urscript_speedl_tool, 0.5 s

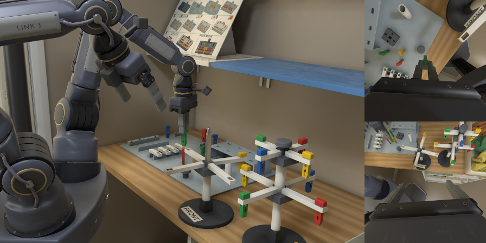R -86 192 840, 38 83 40, 72 0 -69, 110. L 12 398 1290, 2 100 0, -52 1 -85, 13. Base. Camera 597, 0 28 96, 100 -2 0

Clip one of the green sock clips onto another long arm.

speedl(in_tool([0.000, 0.000, 0.000, 0.00, 0.00, 0.00]), a=5) # right
rq_move(0) # right
speedl(in_tool([0.133, 0.144, -0.093, -0.03, 0.04, 1.00]), a=5) # left
rq_move(237) # left
set_base([0.000, 0.000, 0.000])
